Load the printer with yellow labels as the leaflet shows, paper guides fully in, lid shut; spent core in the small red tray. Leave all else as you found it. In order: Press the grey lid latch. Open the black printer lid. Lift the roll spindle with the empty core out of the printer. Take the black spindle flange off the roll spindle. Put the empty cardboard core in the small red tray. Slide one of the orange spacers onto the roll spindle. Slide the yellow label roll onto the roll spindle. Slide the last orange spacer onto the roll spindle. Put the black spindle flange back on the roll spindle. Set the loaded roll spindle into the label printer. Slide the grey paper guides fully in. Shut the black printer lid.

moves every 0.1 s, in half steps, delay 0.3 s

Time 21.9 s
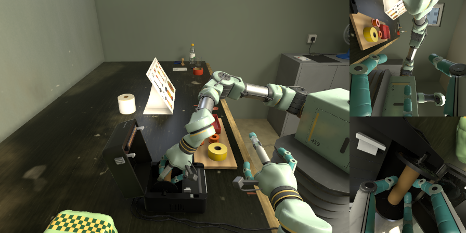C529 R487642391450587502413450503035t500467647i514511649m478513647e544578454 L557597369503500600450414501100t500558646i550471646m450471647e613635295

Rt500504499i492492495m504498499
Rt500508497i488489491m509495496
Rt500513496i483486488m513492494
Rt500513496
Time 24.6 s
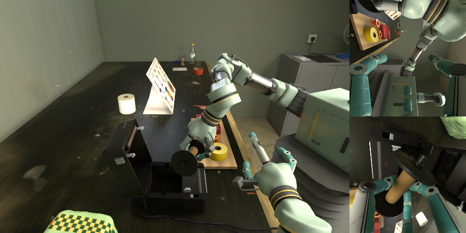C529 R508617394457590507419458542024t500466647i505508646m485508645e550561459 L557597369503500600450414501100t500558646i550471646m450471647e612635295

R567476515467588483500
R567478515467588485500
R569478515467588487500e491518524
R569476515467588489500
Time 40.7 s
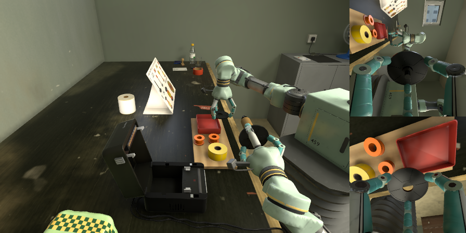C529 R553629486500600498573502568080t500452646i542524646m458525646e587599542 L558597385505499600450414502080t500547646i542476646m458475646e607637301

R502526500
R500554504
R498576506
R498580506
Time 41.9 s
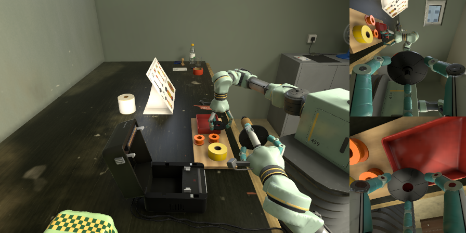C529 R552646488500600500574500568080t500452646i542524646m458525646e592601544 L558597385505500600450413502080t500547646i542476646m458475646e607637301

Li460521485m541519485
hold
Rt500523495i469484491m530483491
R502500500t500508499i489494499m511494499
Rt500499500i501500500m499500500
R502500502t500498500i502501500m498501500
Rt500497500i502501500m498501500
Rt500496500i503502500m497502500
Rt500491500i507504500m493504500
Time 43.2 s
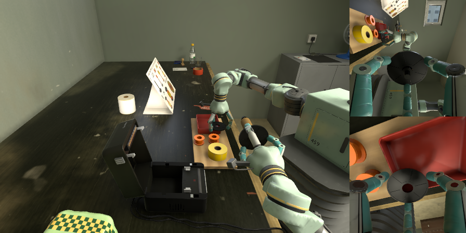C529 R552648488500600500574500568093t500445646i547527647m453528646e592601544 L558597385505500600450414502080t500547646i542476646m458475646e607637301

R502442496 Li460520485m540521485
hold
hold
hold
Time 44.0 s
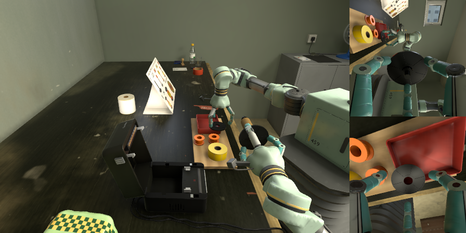C529 R552640488500600500574500568100t500442646i550529647m450529646e590600543 L558597385505500600450414502080t500547646i542475646m458475646e607637301

R514388409500502500500i490494500m511494500e397468431
R517374397500504500500t500506500i490494500m510494500e392440419
R521372395500512502500t500509500i491495500m504497500e402418414 Le496504506
R523374395500520502500t500504500i496497500m504497500e414406412
R527380397498532504500t500505500i497498500m504498500e430398411
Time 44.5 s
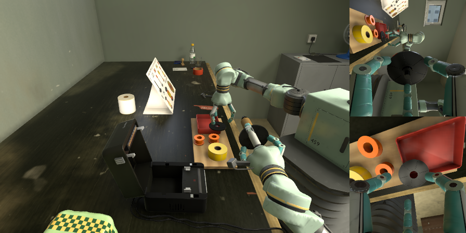C529 R553632481500600500574500568079t500453646i542524647m459524646e582600539 L558597385505500600450413502080t500547646i542475646m458475646e607637301

R529386397498542504500t500503499i495497499m506497499e442394409
R531390396498552506500t500513497i484491495m516491495e454390408
R531392396496560508500t500504499i495497499m505497499e466388405
R533394396496564508500t500497501i504503501m496502501e480384405
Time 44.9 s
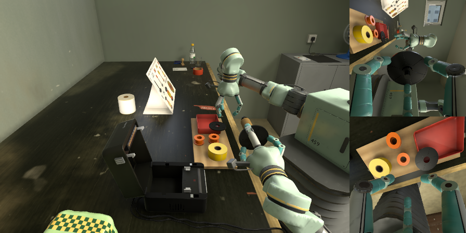C529 R556614466499600500579501561064t500460647i535520647m465520647e569587526 L558597385505500600450414502080t500547646i542475646m458475646e607637301

R533396394496566508500t500494502e492382404
R531402392496564508500e497388398
R529410389496560508500e497400388
R523426381496550508500m499501501
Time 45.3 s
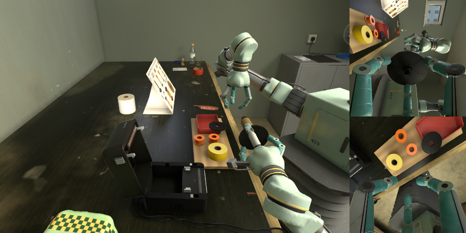C529 R559598450495600499593505537049t500465645i527516645m473516645e563570513 L558597385505500600450414502080t500547646i542475646m458475646e607637301

R516444371496540506500
R510468357498526504500
R503490352498516502500
R498518366
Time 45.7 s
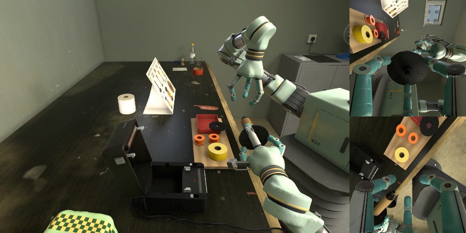C529 R563584434491600500599509506059t500462647i532519646m467519646e562554497 L558597385505500600450413502080t500547646i542475646m458475646e607637301

R495540390
R493560428
R492570460
R493570484
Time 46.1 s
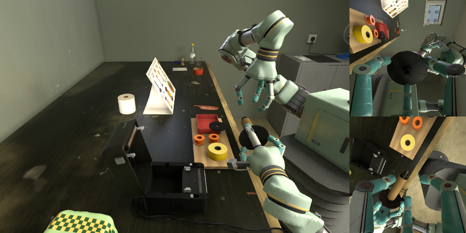C529 R563581413490599501599510494060t500462647i532519646m467519647e559549476 L558597385505500600450413502080t500547646i542475646m458475646e607637301

R496560496
R498542500
hold
hold
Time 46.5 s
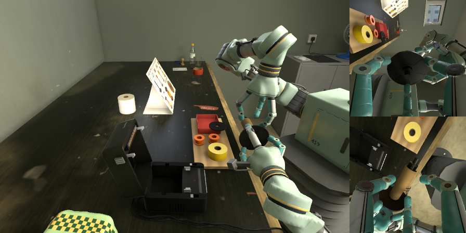C529 R562590403489599501599511494060t500462647i532519646m467519647e554555467 L558597385505500600450413502080t500547646i542475646m458475646e607637301

hold
hold
hold
hold
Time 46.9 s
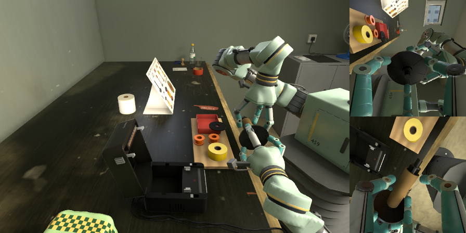C529 R561596403489599500599511494060t500462647i532519646m467519647e551559467 L558597385505500600450413502080t500547646i542475646m458475646e607637301

hold
R502498504
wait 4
Rt500504500i497498501m504497500
R502498500500498500500t500505500m505497500
Rt500505500i496497500m505497500
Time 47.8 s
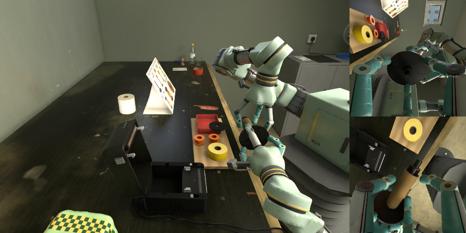C529 R562596404489599500599511494060t500462647i532519646m467519647e551559468 L558597385505500600450413502080t500547646i542475646m458475646e607637301

Rt500505500i495497500m505497500
Rt500505500i495497500m505497500
Rt500505500i495497500m505497500
Rt500499500i495497500m501499500
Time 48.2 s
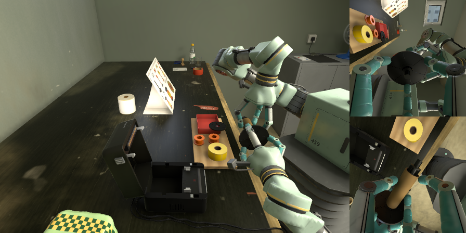C529 R561596403489599500599511495050t500467647i529517647m472516647e551559468 L558597385505500600450413502080t500547646i542475646m458475646e607637301

Rt500499500i495497500
Ri495496499
Rt500506498i497498498m505497498
Rt500511497i493495496m511494496
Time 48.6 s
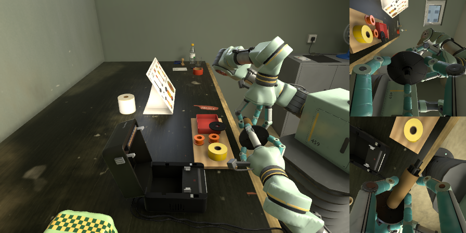C529 R561596403489599500599510495043t500468647i524514647m475515647e551559468 L558597385505500600450413502080t500547646i542475646m458475646e607637301

R502496504t500514496i489493495m514491494
R503498520t500513495i490492495
R504498542t500514495i494491496m505491497
R505498574t500512496i498491498m501492499
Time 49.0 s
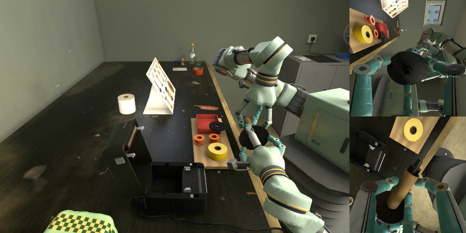C529 R561596403489599500599511495035t500470647i519513645m481514645e551559468 L558597385505500600450413502080t500547646i542475646m458475646e607637301

R506498600i499490498m500491499e506516594
R507498620e513520614
R508498630e522522623
R508498636t500514495i500490498m500491498
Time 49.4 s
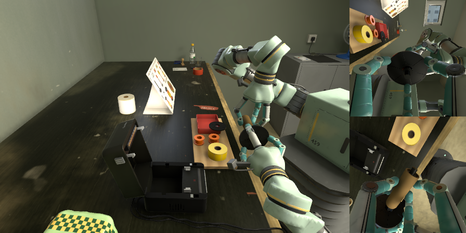C529 R562596409489599500599511495030t500470647i515513644m485512644e551559472 L558597385505500600450413502080t500547646i542475646m458475646e607637301

R508498638
R504504642
R497510648i501490498m499490498
R483520651
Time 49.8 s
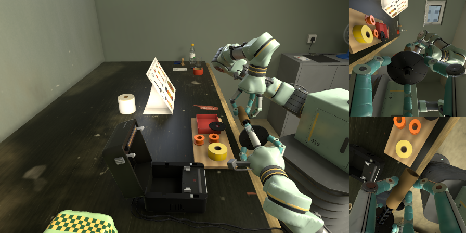C529 R563596429489599500599511495030t500470647i516511644m485511644e554562490 L558597385505500600450413502080t500547646i542475646m458475646e607638301

R471532651m498490499
R463540650
R459548648500502498500
R458554644500506498500
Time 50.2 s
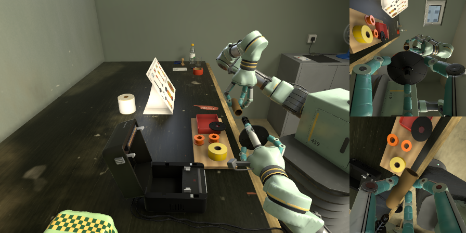C529 R561598450489599500599511495030t500469647i516511644m485511644e564566512 L558597385505500600450413502080t500547646i542475646m458475646e607638301

R458560642502508496500
R458570638502512494500
R458576634502514494500
R460584630502516492500
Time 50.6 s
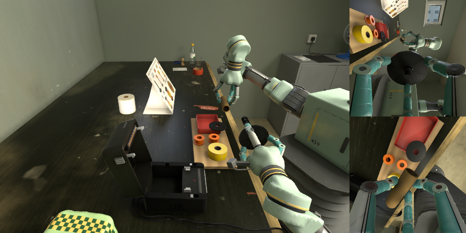C529 R555605473491600499599509493030t500469647i516511644m484510645e577577531 L558597385505500600450414502080t500547646i542475646m458475646e607638301

R460588628502518490500
R462590628502518490500
R463588622502520490500
R474566591
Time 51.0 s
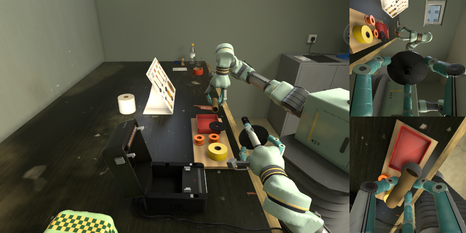C529 R549617493495600499599505487030t500469647i516511644m484510645e589589542 L558597385505500600450414502080t500547646i542475646m458475646e607638301

R486538555
hold
hold
hold
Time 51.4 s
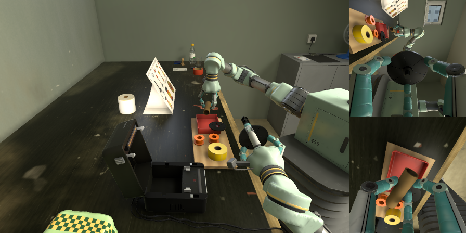C529 R543630510500600499598500478030t500469647i516511644m484510645e596599546 L558597385505500600450414502080t500547646i542475646m458475646e607638301

R502496500500500500500
hold
hold
hold
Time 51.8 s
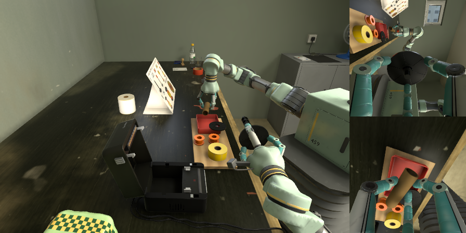C529 R543631512500600500597500477030t500469647i516511644m484510645e597600547 L558597385505500600450413502080t500547646i542475646m458475646e607638301

hold
Lm541520484
R502494498
R502494496
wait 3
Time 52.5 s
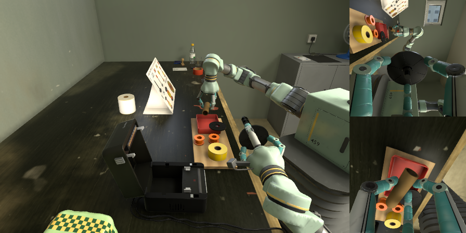C529 R543631512500600500597500477030t500469647i516511644m484510645e597600547 L558597385505500600450414502080t500547646i542475646m458475646e607638301

hold
R506526498498500500500
R506554496496500502500
R508578496
R506584494494500502500
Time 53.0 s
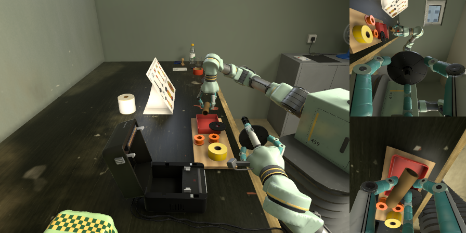C529 R543631511500600500597500477030t500469647i516511644m484510645e597600547 L558597385505500600450414502080t500547646i542475646m458475646e607638301

R506578496
R504570496
R504556498
R504542498
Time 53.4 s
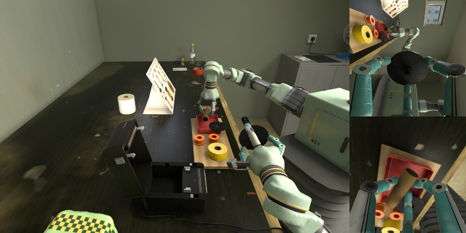C529 R543642511500600498597500477030t500469647i516511644m484510645e600603548 L558597385505500600450414502080t500547646i542475646m458475646e607638301

R502526500
hold
hold
hold
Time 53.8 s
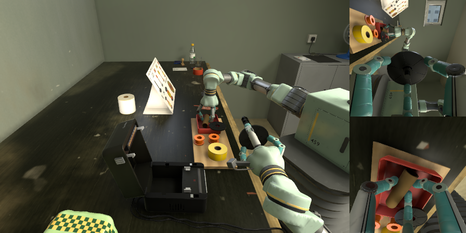C529 R543651510499600497597500477030t500469647i516511644m484510645e602606549 L558597385505500600450414502080t500547646i542475646m458475646e607638301

hold
Rt500512496i501494500m499494499
R502504500t500504499i500498500m500498500
Rt500499500i501500500m499500500
Rt500498500i502501500m498501500
Rt500497500i504501500m496501500
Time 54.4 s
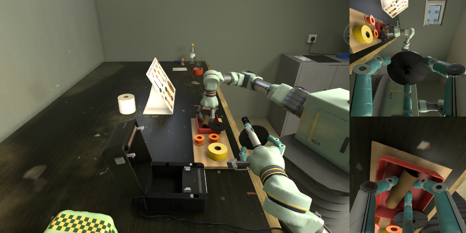C529 R543651510499600497597500477030t500469647i516511644m484510644e603606549 L558597385505500600450413502080t500547646i542475646m458475646e607638301

Rt500497499i505502500m495502500
hold
R504490498t500499500i506503501m493503501
R504466500t500503501i506502502m493503502
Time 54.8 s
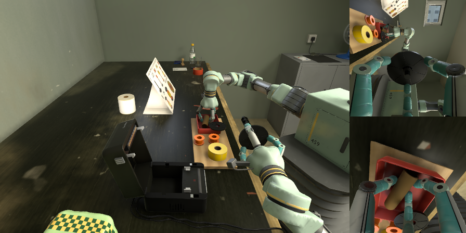C529 R543652510499600497597500477035t500465647i517512644m483512644e603606549 L558597385505500600450414502080t500547646i542475646m458475646e607638301

R502436498i505502502
R502416494500496500500t500503500i503501501
R503412486500490500500i503501501m498501501
R505430470502476500500
